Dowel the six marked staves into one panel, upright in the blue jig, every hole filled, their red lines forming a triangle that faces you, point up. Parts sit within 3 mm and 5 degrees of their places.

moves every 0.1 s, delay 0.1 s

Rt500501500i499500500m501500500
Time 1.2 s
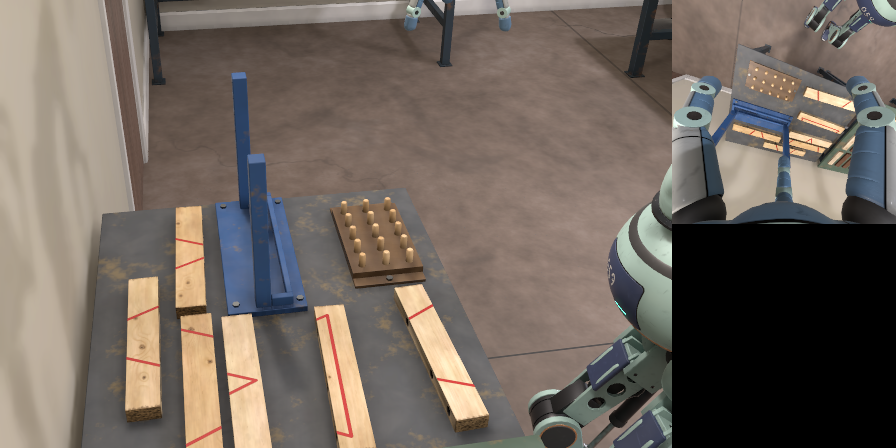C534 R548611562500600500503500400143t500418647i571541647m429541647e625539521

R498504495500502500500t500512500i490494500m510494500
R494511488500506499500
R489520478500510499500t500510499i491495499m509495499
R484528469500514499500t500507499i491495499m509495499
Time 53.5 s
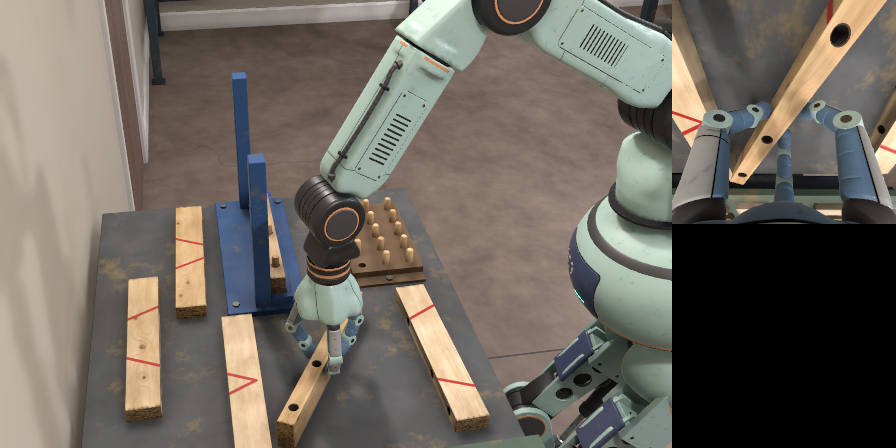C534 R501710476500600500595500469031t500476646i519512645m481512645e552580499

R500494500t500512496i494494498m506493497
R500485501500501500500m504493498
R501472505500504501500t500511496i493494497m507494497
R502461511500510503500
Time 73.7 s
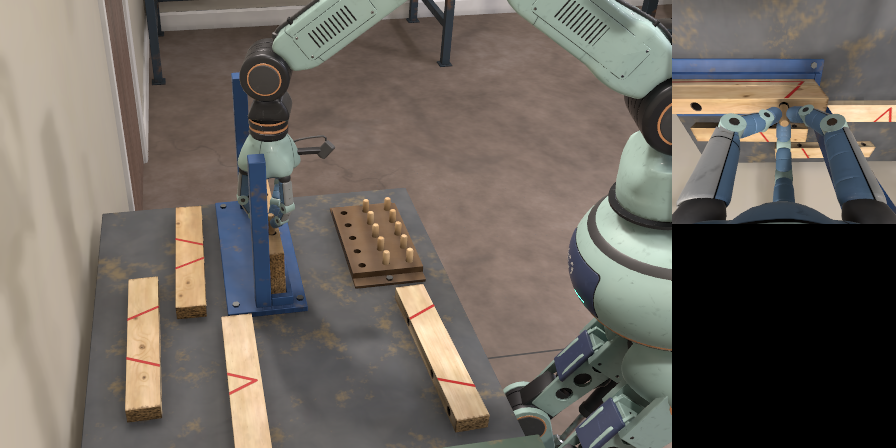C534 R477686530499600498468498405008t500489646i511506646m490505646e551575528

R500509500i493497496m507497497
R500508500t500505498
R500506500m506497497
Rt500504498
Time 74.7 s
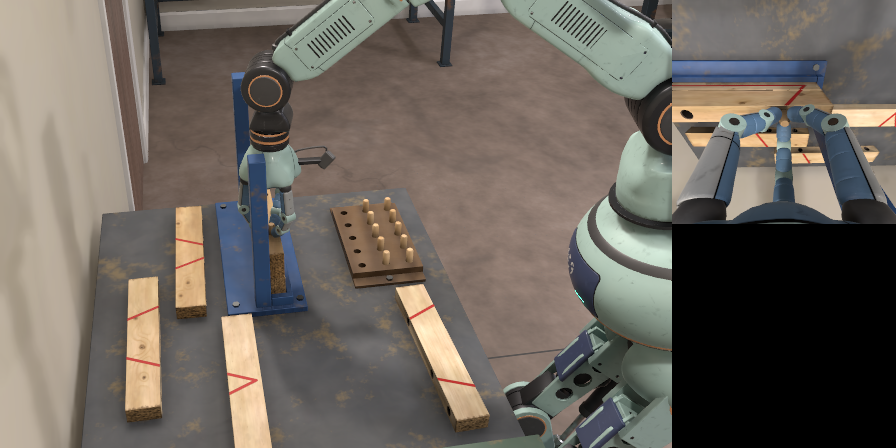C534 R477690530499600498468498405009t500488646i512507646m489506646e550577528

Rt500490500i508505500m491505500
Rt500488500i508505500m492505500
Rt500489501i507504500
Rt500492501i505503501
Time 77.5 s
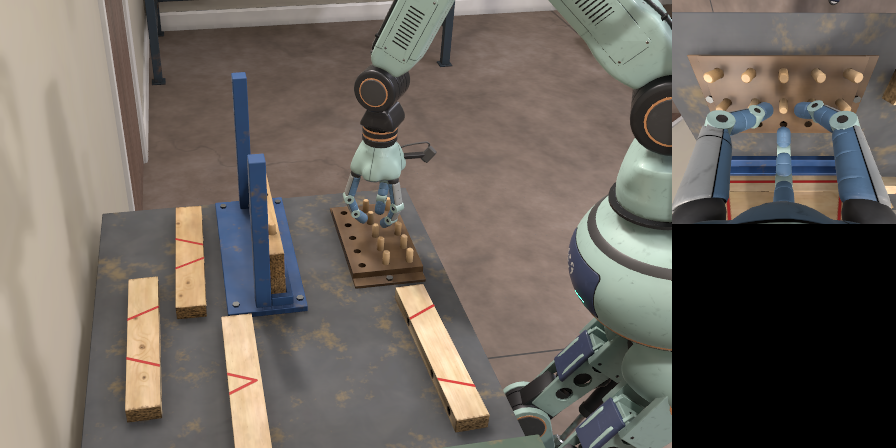C534 R521704561500600500468500405029t500477647i520511647m481511647e562565544

R501511500
R500514500t500506500i494497500m506497500
R500513500t500503499i496498499m506497499
R500509500t500502499i497498499m503499499
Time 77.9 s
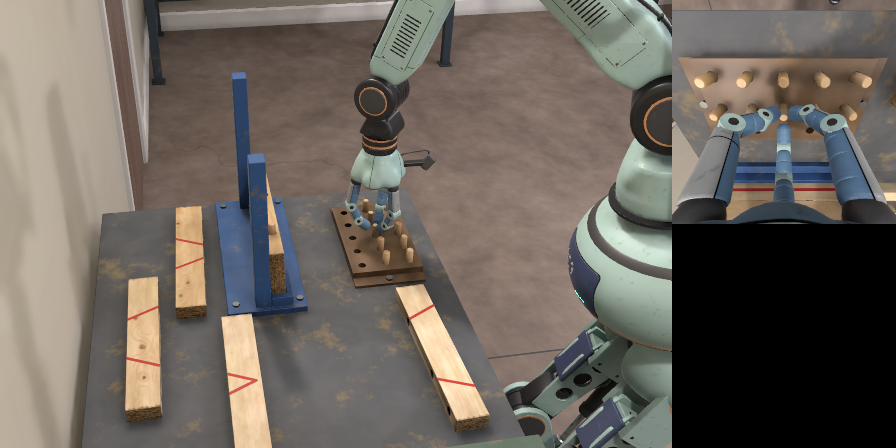C534 R521708561500600500468500405013t500487647i512507647m486508647e559568545

Rt500507497i491495495m507496496
Rt500511495i486492492m512493493
Rt500513494i484491490m515491491
R500496500
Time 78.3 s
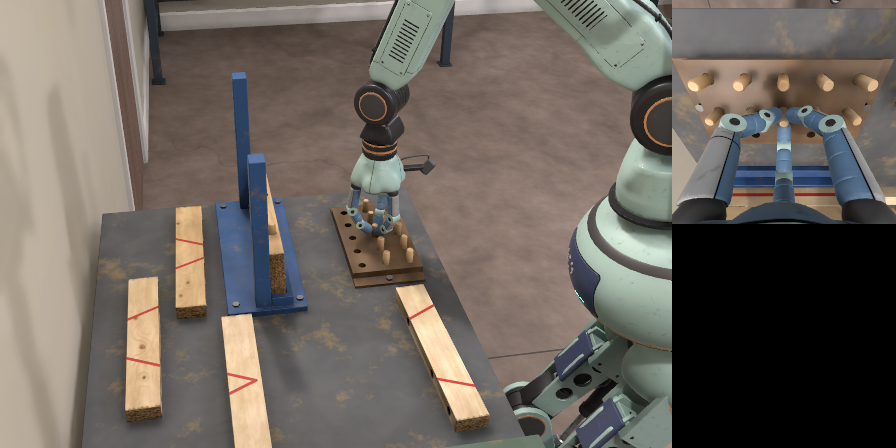C534 R522710561500600500468500405007t500489646i509506646m489506646e558569545

R500487500i486491491m514492491
R498482500t500511494
R494484500t500510494i487492491m512493492
R487486499t500510495i487492492m512493493
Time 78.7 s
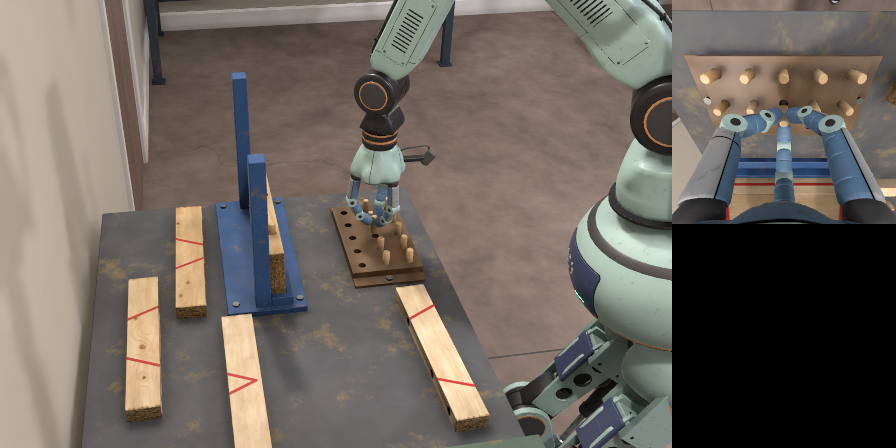C534 R521705561500600500468500405007t500489646i509506646m489506646e561566544

R479485499
R468481499t500511494i486491491m513492492
R456476498m514492492
R449472498
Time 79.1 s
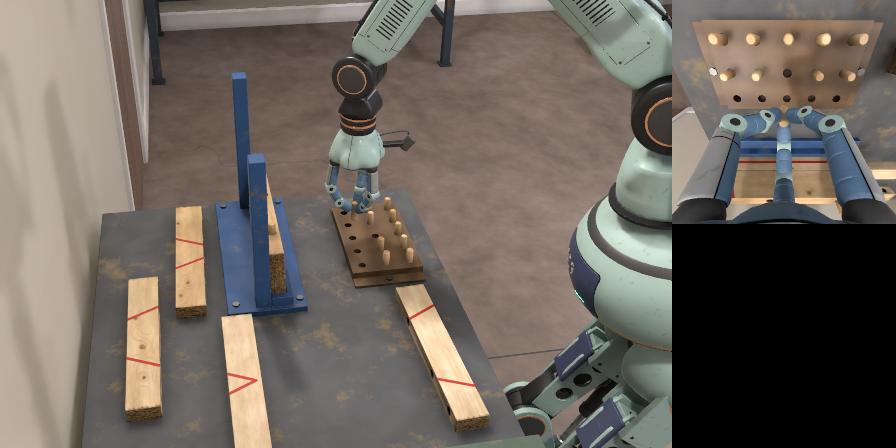C534 R510697561500600500468500405007t500489646i509506646m489506645e561565542

R446471498
R446472498
R448475498
R454480498
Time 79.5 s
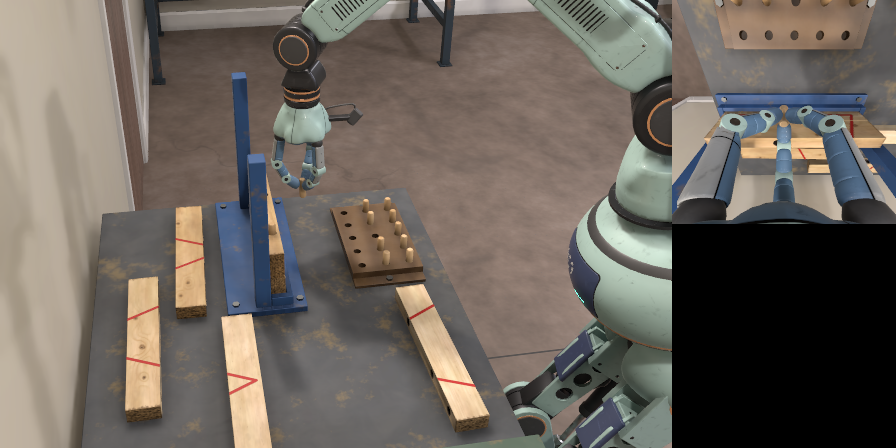C534 R486684560500600500468500405007t500489646i509506646m489507645e556570541

R463487498
R475496499
R487506500
R495508500
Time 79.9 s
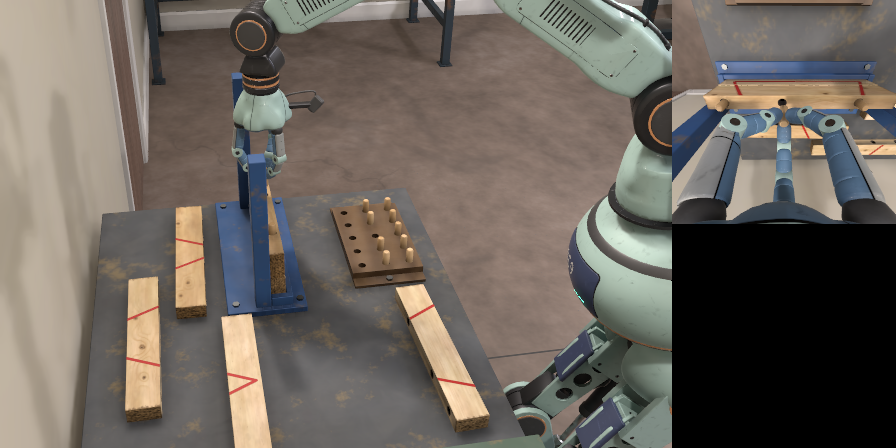C534 R472680559500600500468500405007t500489646i509506646m489507645e549579541

R498504500
hold
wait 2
R501504501t500510495i488493493m510493494
R502508502t500508496i490494494m508494495
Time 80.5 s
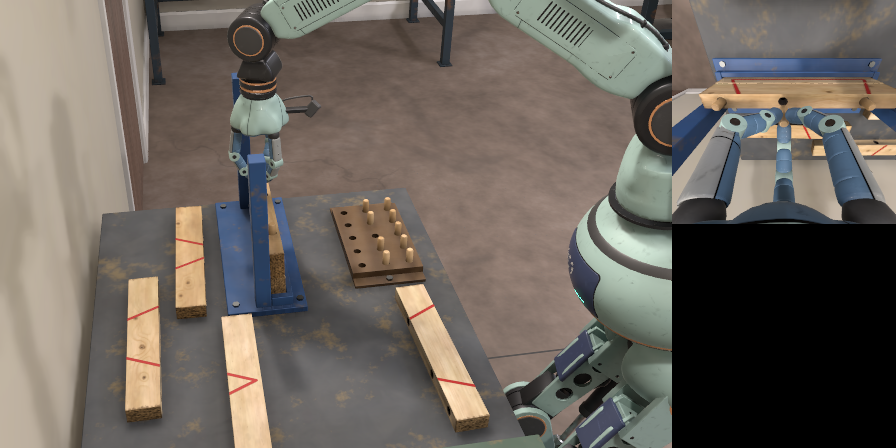C534 R472682559500600500468500405007t500489646i509506646m489507645e548581541

R502510502t500507496i492495495m507495496
R501509501t500506497i493495496m506496497
R500509500i493496496
R500509499i494496496m505496497
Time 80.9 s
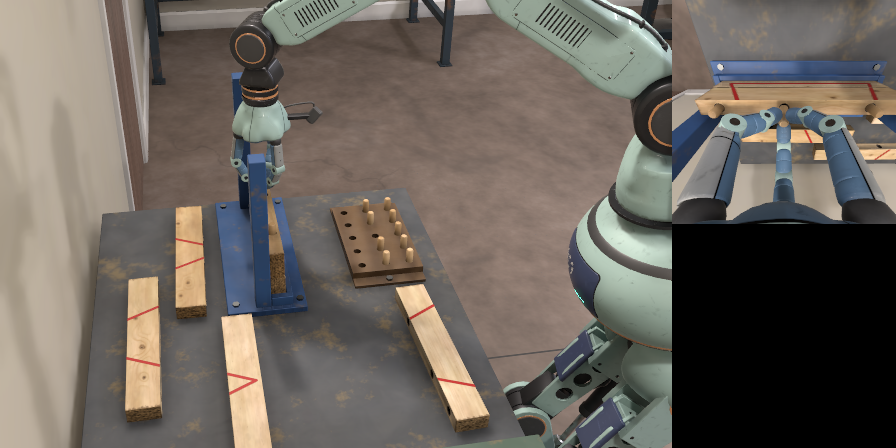C534 R472686560500600500468500405008t500489646i509506646m488506646e548582541

R500509500t500505497i494496497
R500508500
R500505500i495496497m506497497
Rt499505498
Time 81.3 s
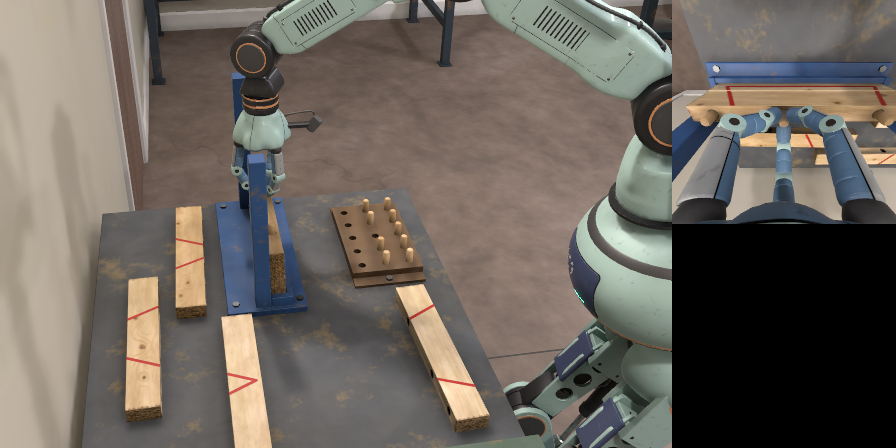C534 R472689559500600500468500405008t500489646i509506646m488506646e547584541

Rm505497498
hold
R500500500
Ri495497498
hold
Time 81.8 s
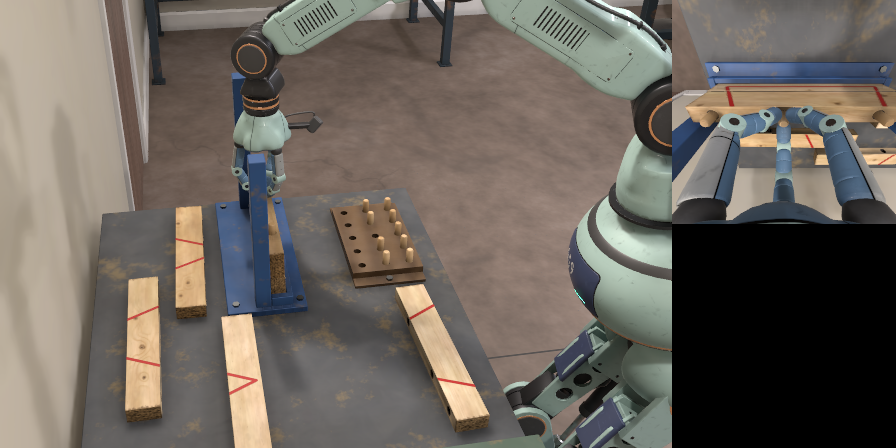C534 R472689559500600500468500405008t500489646i509506646m488507646e547584541

hold
R500500500
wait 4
R500501500t500502499i498498499m502499499
R500502500t500499500i501500500m499500500
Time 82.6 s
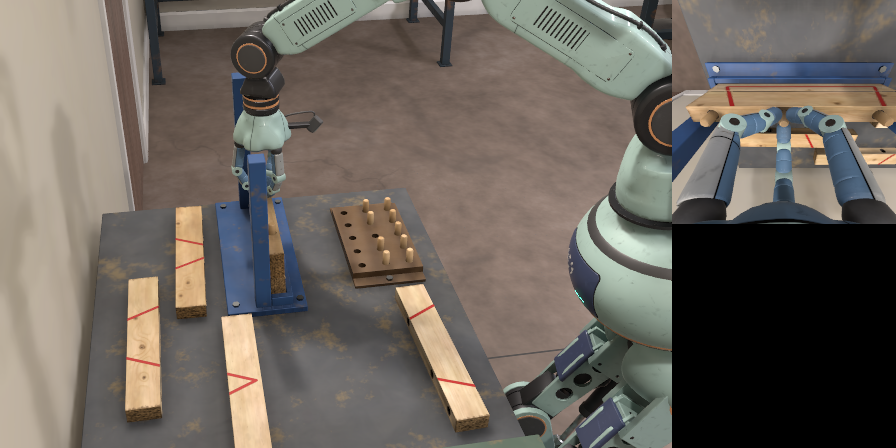C534 R472689559500600500468500405008t500489646i509506646m488507646e547584541

Rt500497500i502501500m498501500
Rt500496500i504502500m496502500
Rt500488500i512507500m490506500
Rt500477500i525514499m480512500
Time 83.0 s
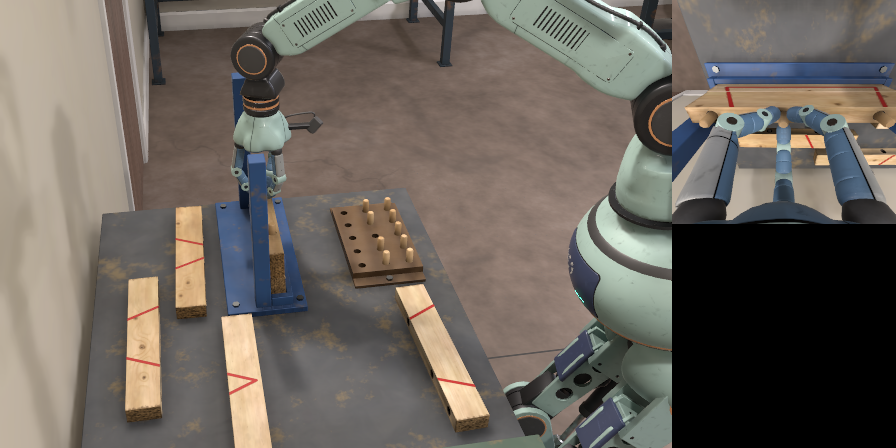C534 R472690559500600500468500405013t500486646i511507646m486508646e547584541

Rt500468500i538522497m472516500
Rt500465498i532518497m479512500
Rt500481499i513507500m488507500
Rt500496500i499499501
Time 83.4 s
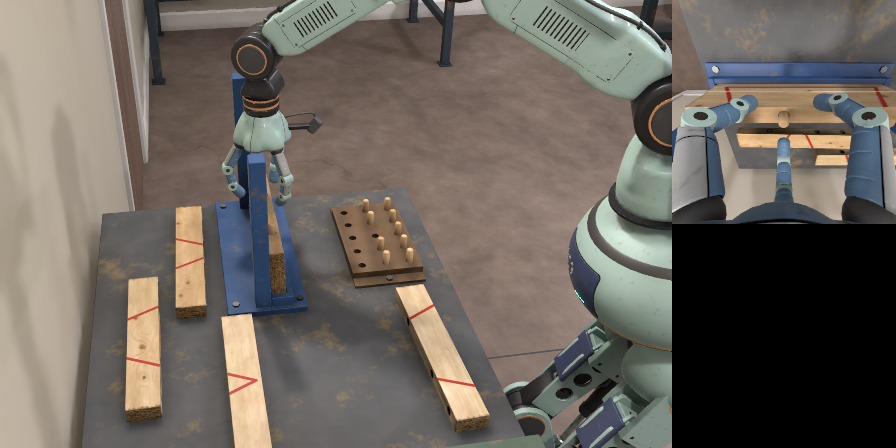C534 R472690559500600500468500405080t500453646i544526645m461522646e547584541

Rt500505501i495497502
Rt500505501
R500499500
R500498500
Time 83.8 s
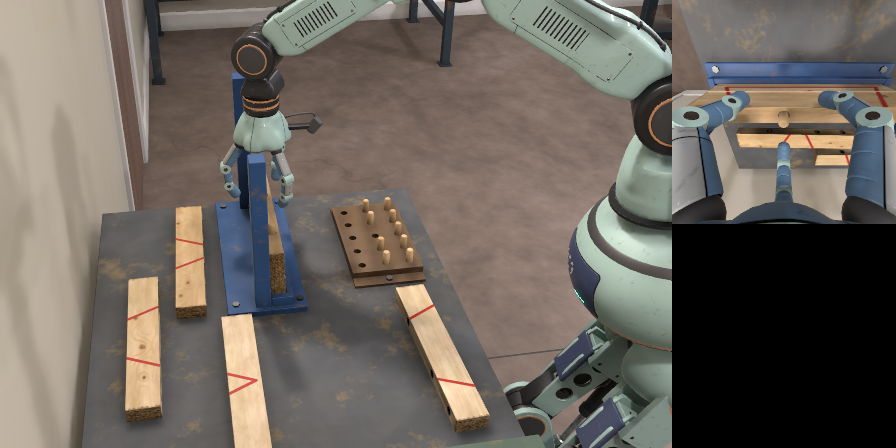C534 R472690559500600500468500405085t500450646i544525646m457524646e547584541

R500491500
R500483499
R504481496500501500500
R510484490500504499500
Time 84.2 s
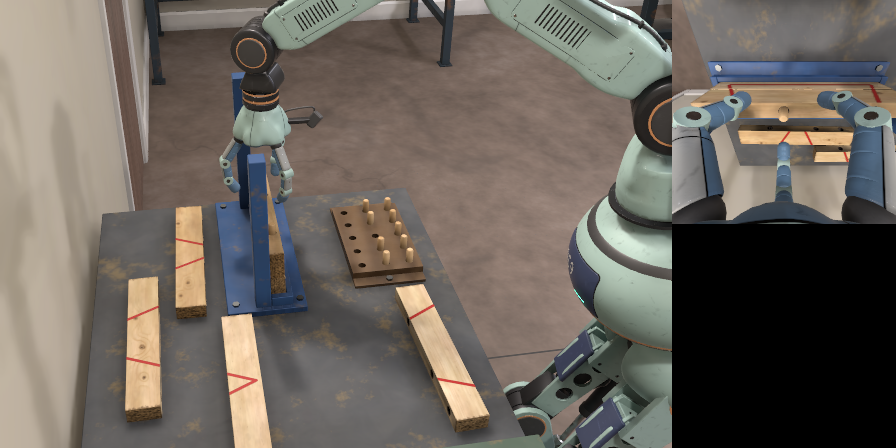C534 R472685559500600500468500405084t500451646i543525646m457524646e549580541

R519492480501508498500
R527499469501512498500
R534504463500514498500
R537506461500515497500
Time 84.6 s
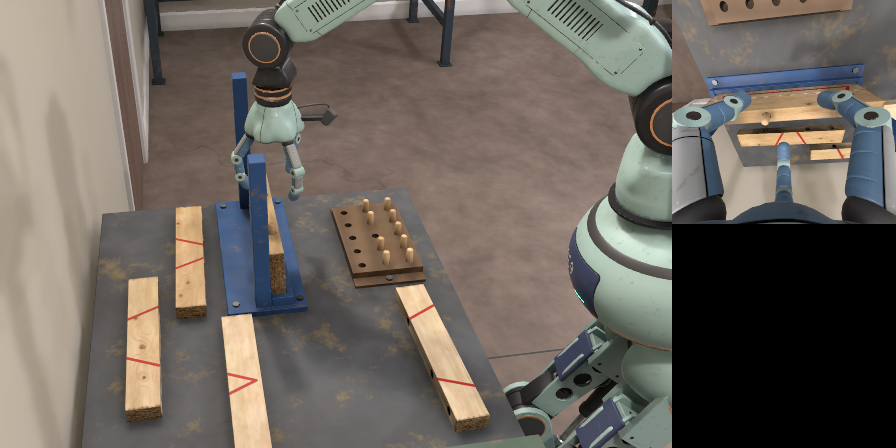C534 R482682549501600501455501411084t500451646i543525646m457524646e555571535

R538508459501516497500
R537508459501516497500
R537508459501516497500
R537508460501516497500
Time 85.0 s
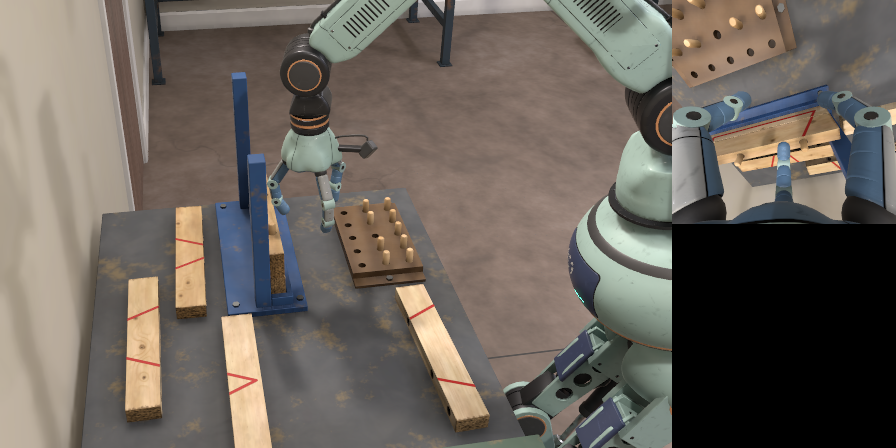C534 R497685533505600502437504422084t500451646i543525646m457524646e560565528

R538509460501516497500
R538509460501515498500
R538508460501515498500
R537508459501516497500
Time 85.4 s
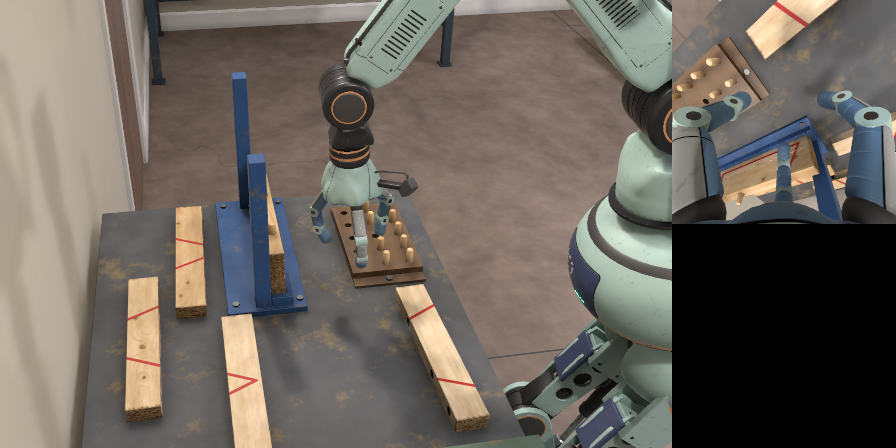C534 R513689516508600502421508439084t500451646i543525646m457524646e565560520

R537509459502516497500
R537510460502516498500
R535511463502515498500
R531511467501513498500
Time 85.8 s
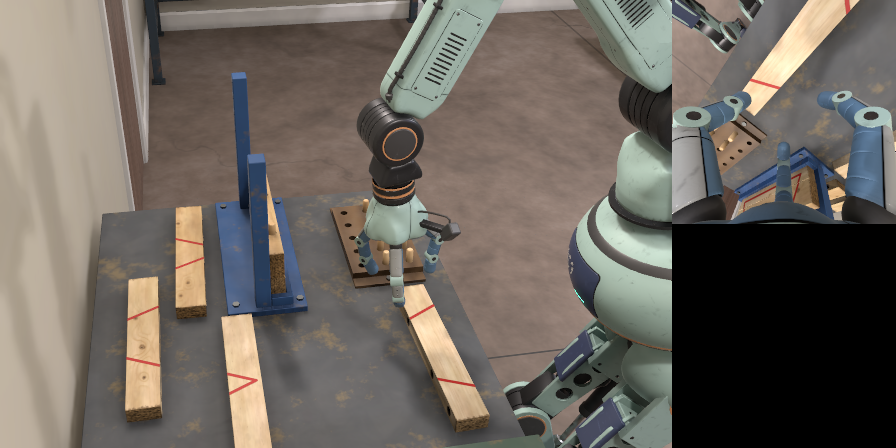C534 R530693498511599504409512460084t500451646i543525646m457524646e569558512

R523514475501510498500
R514519485500506499500
R506520493500503499500
R502517497
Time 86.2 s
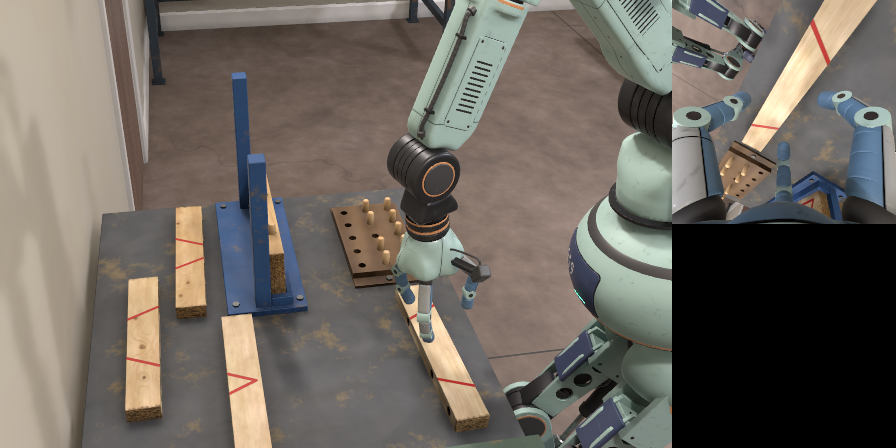C534 R541699487514599504404514475084t500451646i543525646m457524646e568560505

R500511499
hold
hold
R500501500
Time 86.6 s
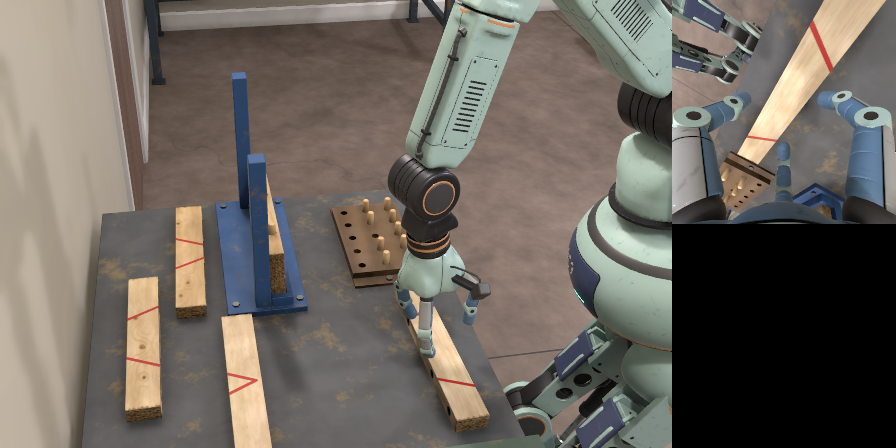C534 R541704486515599504404515476084t500451646i543525646m457524646e565564503

R498507498
R496513496
R496517496
R498518498
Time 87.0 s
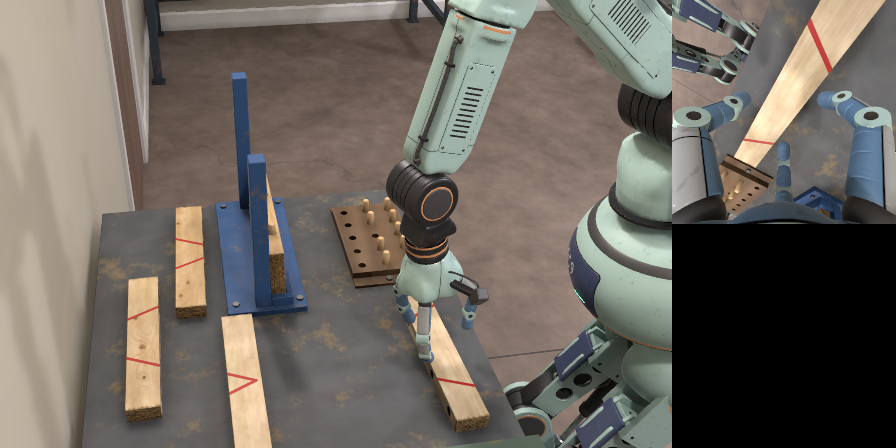C534 R540708485515599504404515476084t500451646i543525646m457524646e562567501

R500516500
R500513500
R500507500
hold
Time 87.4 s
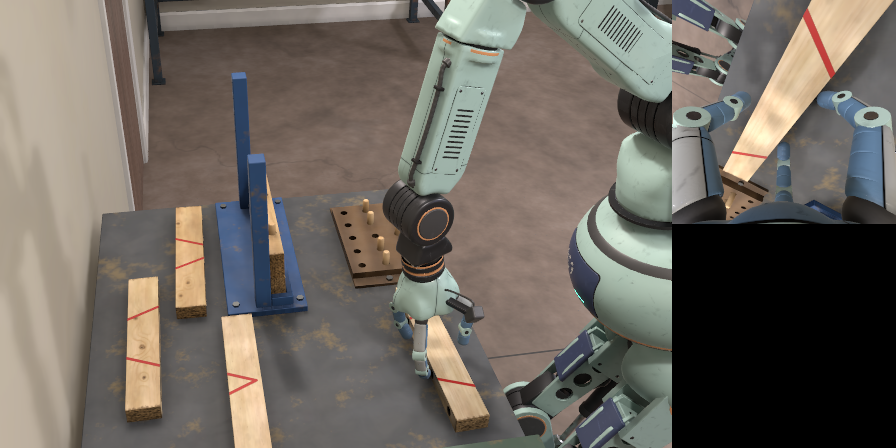C534 R540714485515599504404515476084t500451646i543525646m457524646e559571500

hold
Rt500506500i495497500m505497500
Rt500512500i490494500m511494500
Rt500512500i490494500
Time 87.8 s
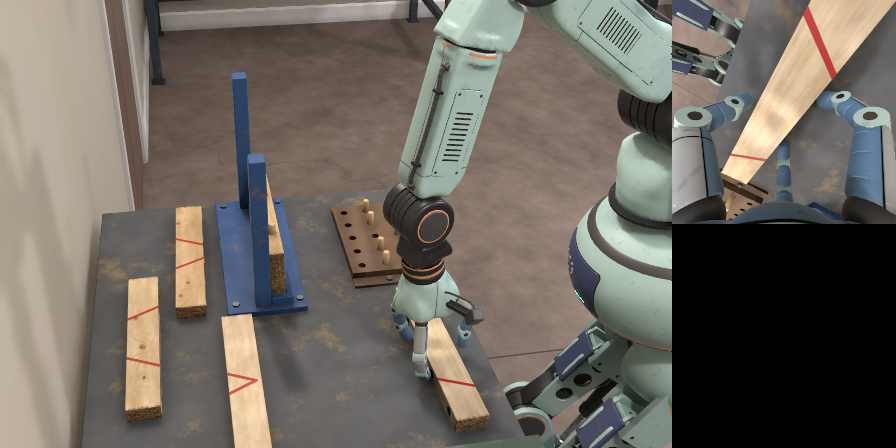C534 R540715485515599504404515476073t500456646i539523646m461522647e559571500

Rt500511500i490494500m510495500
Rt500502499i498498499m502499499
Rt500506498i495495498m505495498
Rt500511497i490492497m509492497
hold
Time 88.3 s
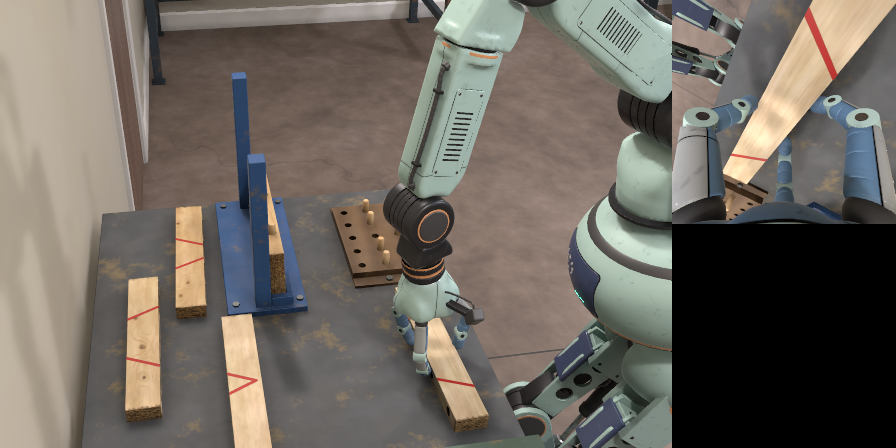C534 R540715485515599504404515476062t500459646i533520646m468520646e559571500

Rt500515497i490491498m509491498
Ri494491498
R500499500500501500500t500514497i495490498m506490498
R499491500500501501500i496490498
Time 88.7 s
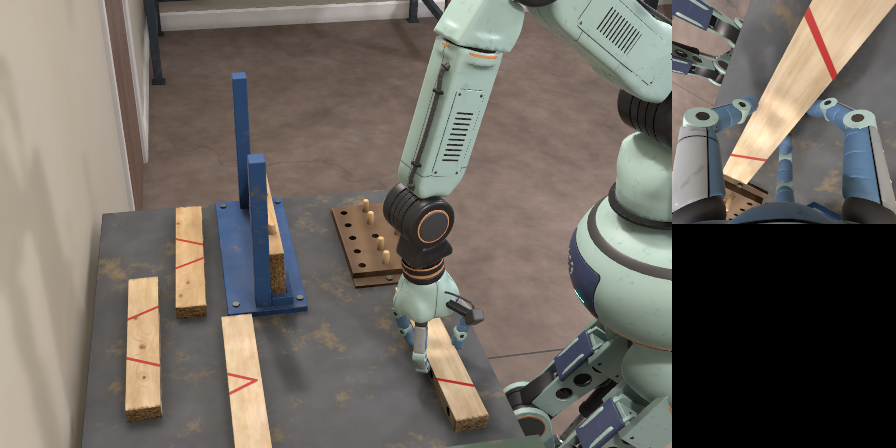C534 R540715485514599504404515476057t500460647i529519646m472519646e559571500

R498483501501503502500i496489498m505489497
R493481505505509504500
R487483508509515507500i491493497m509492497
R482484510511520511500
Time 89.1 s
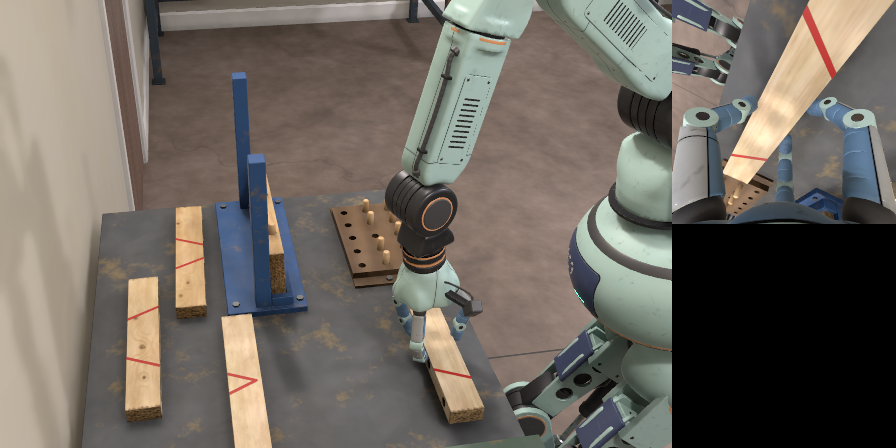C534 R538709486511599506402512483057t500459647i529518646m472519646e562567501

R479485511512524514500
R478488512511526516500
R478490512510526517500i496493498m506491497
R479493512510524518500
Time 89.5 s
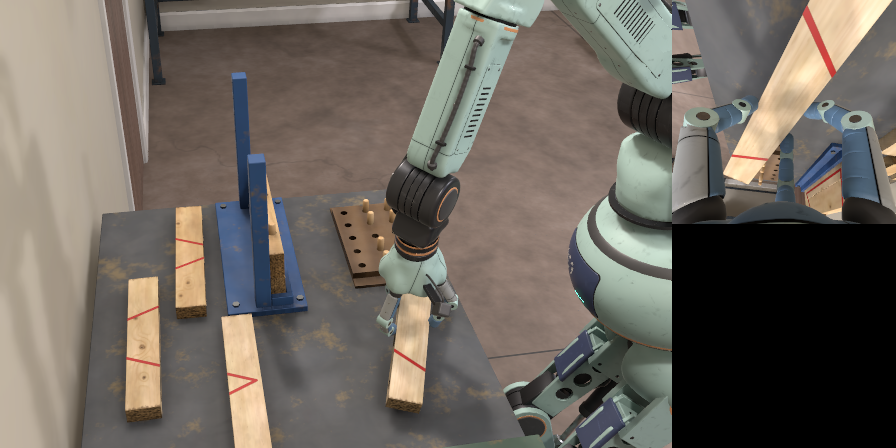C534 R529703491496598521402493518053t500460647i525519645m475519646e566564500

R478496513510523519500
R479501513509522520500
R480504513509521522500i497492498m504491497
R480507512508520522500
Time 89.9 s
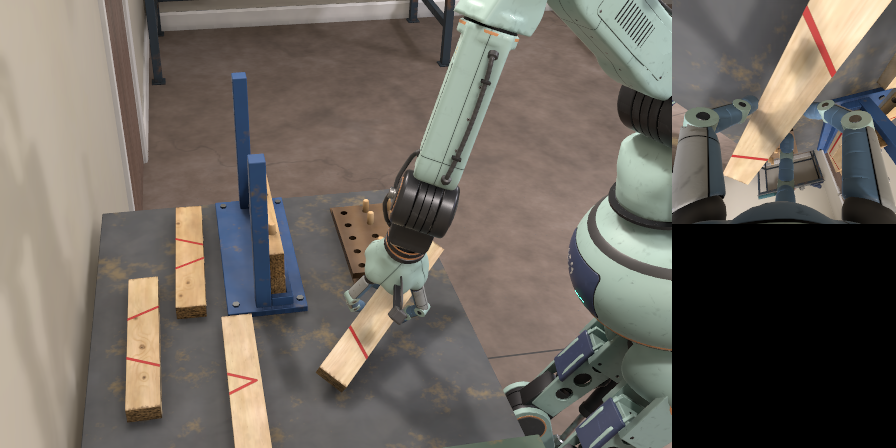C534 R519701497480591538420463547053t500460647i525519645m475519645e564567497

R481509512507518523500
R484512511506514520500
R489513508504510516500
R494514505502506510500
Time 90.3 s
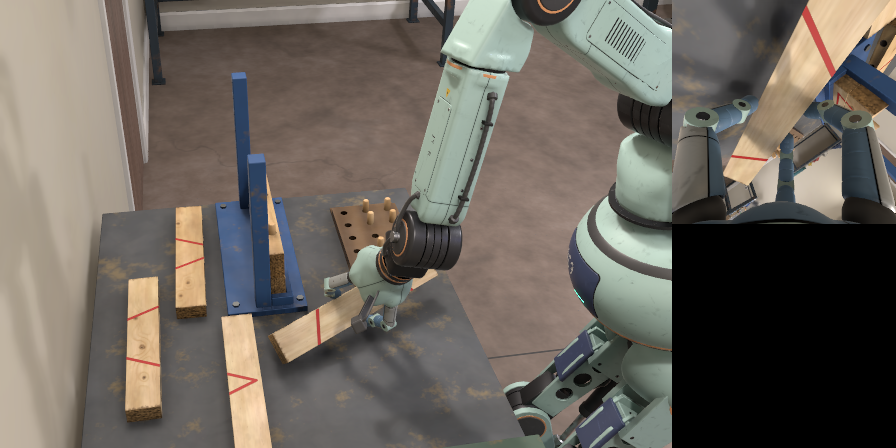C534 R511705503466577553450437560053t500460647i525518645m475519645e559576491

R498514502501502504500i497491499m503490498
R500509501
hold
Ri495493498m506492498
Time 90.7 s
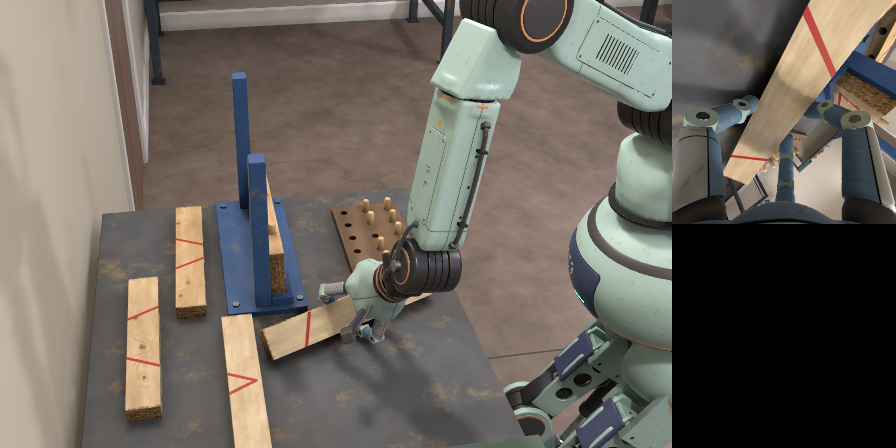C534 R509710504462573557460432561053t500460647i525519645m475519645e556582488

hold
R500502500t500510498i496495498m504494498
R501502500t500503499i499498499m501498499
R501501499t500498500i501500500m499500500
R501501499499500500500t500496500i503500500m497500500
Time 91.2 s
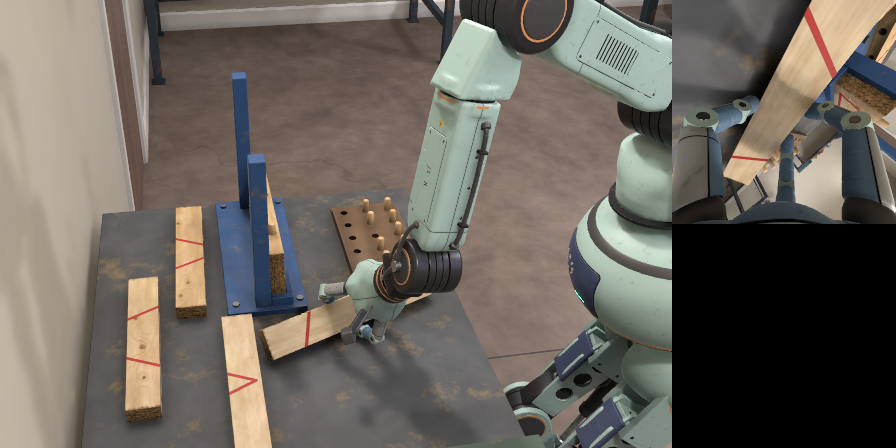C534 R509710504462573556459432561054t500460647i525520645m475520645e556582488

R501501499498500499500t500495500i504500500m496500500
hold
R501500499498500498500
R501499498497500497500t500496500i502499500m498499500
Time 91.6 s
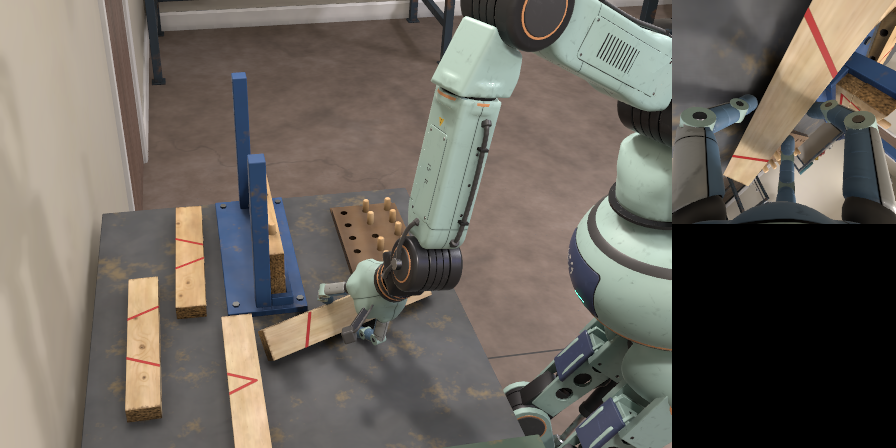C534 R509710504462574555459433562060t500458646i528522645m472522645e556581489

R502499498495500497500t500496501i502499501
R502498497493500496500t500498501i502499501m498499501
R503496496492500495500t500503500m498498500
R504495495491500493500t500504500i501498500
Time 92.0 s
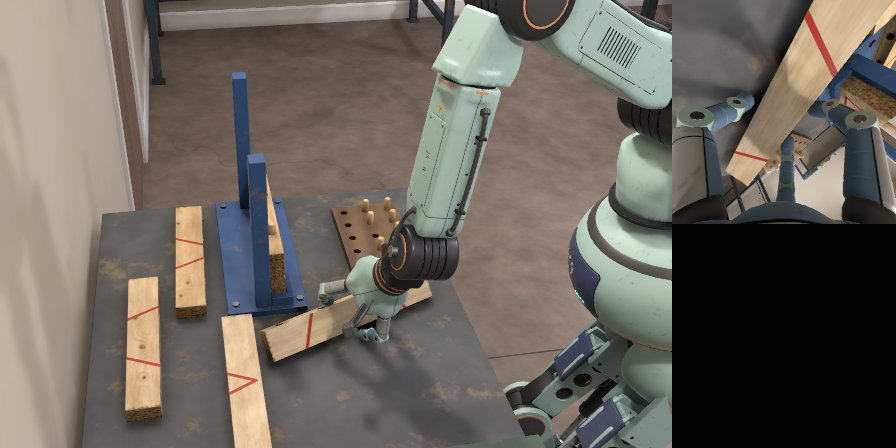C534 R510709502466581548455441567065t500453647i530522646m471523645e558577492

R504496494490500493500t500504500
R505496493488500492500
R505496493487500491500i500497500
R504496494487500492500m499497501
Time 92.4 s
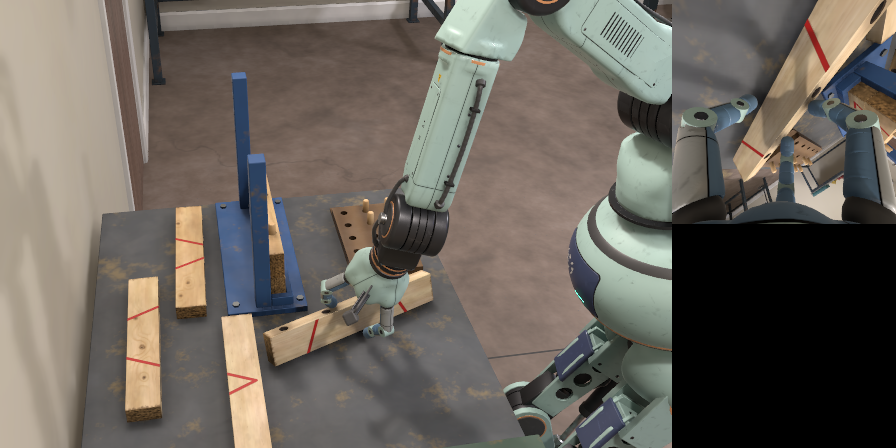C534 R512707500474589537450455574062t500458647i530522646m470522645e559572497

R503496495488500492500i499498500
R500493499490500493500
R497492505491501493500i503502500m498502500
R494493512487501491500i504502501m496502501
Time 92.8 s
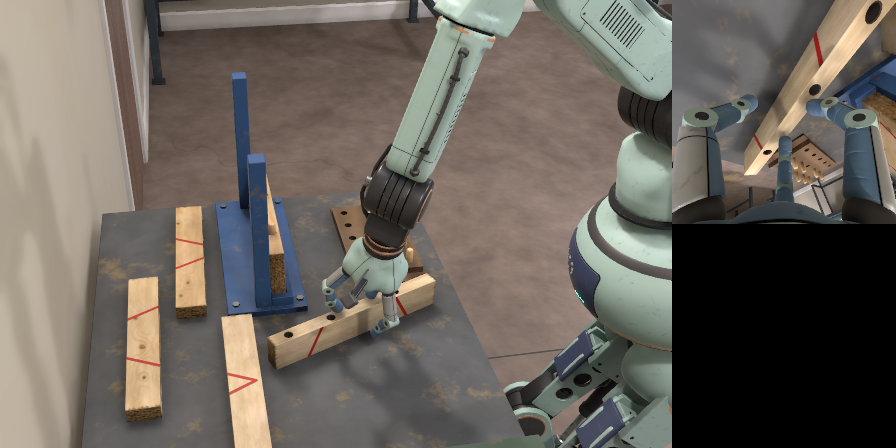C534 R513705498486597520446476581061t500458647i530519646m469520646e561567505

R491496517483500488500i505502501
R491502513486499491500m497500501
R495511504492499496500i503500500m498500500
R500516499498500499500
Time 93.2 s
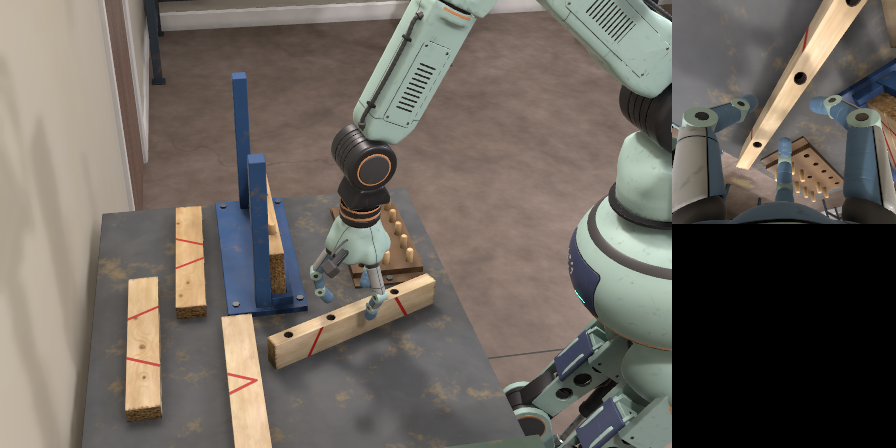C534 R511704503499600502445498583066t500458647i534521646m466521647e558568513

R501514498
R501509499m499500500
hold
hold
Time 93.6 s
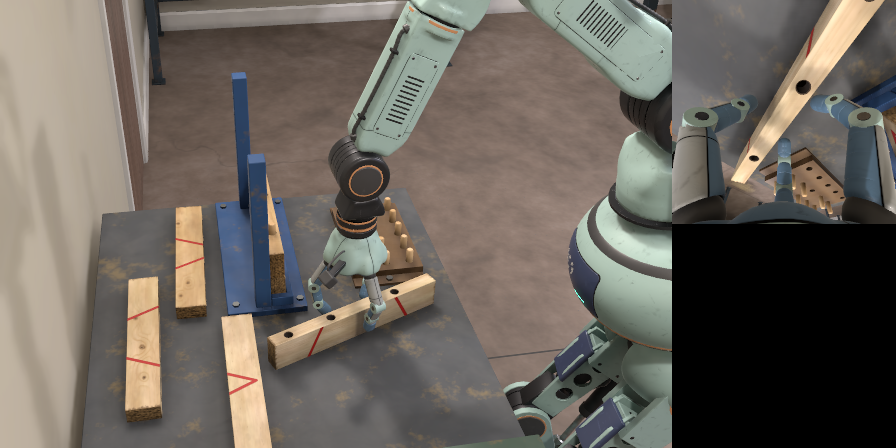C534 R511709502499600500445500583068t500458647i536521646m464521646e555572513

Rt500502499i499499500m501499500
R500501500t500513499i490494500m510494500
Rt500512500
Rt500512500i490494500m510494500
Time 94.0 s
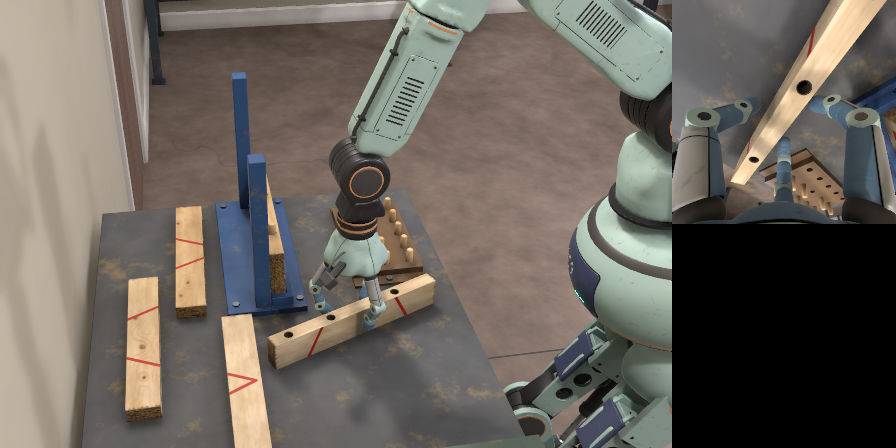C534 R511710502499600500445500583056t500465646i532518646m469518647e555572513

Rt500511500i490494500m510494500
Rt500510500i490494500m510494500
Rt500505500i496498500m504497500
Rt500499500i495497500m499500500
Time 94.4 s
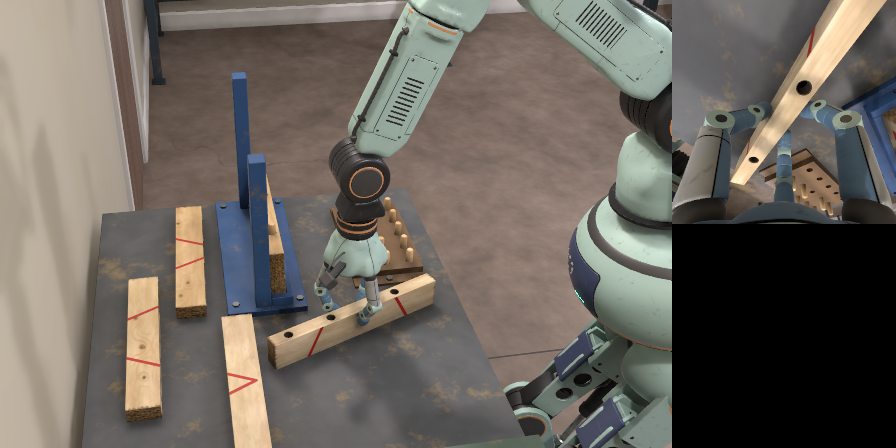C534 R511710502499600500445500583033t500476647i521513647m479513647e555572513

Rt500505498i496497498m504496498
Rt500509497i492493496m510493496
Rt500514495i488491494m515490493
R500494500i489491494
R499484501500499500500t500514494i492491495m507491495
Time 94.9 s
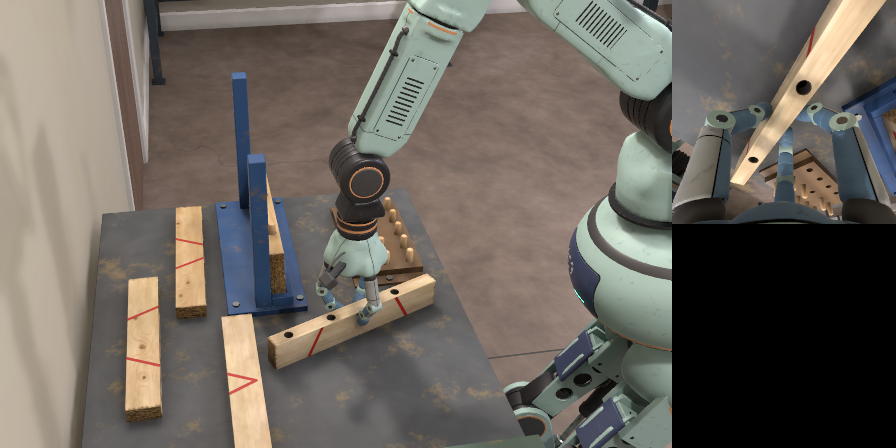C534 R511710502500600500445500583025t500477647i515512645m486512645e555572513

R496478509500494499500t500513494i492492495m507492495
R493475519500488499500t500513495i493493496
R489475529500482500500
R485476536500477500500
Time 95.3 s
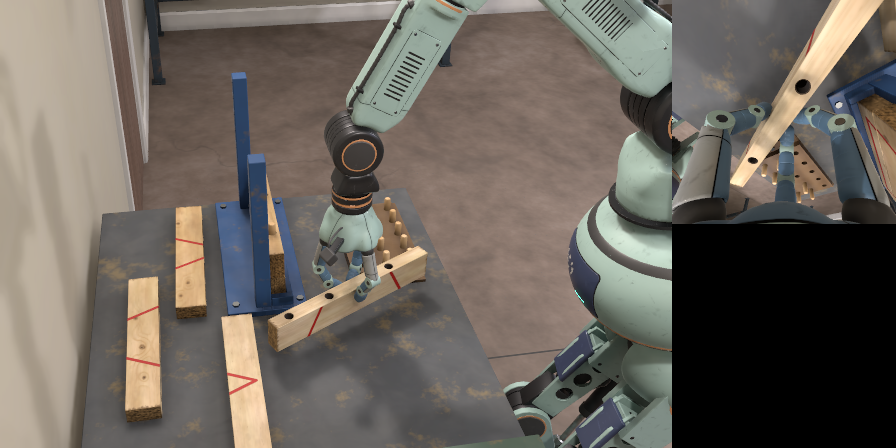C534 R508700508500600500434500575022t500477647i512511644m488511644e558567516

R483477541501474499500
R482479542501473500500
R482479542500472500500
R482479542500473500500
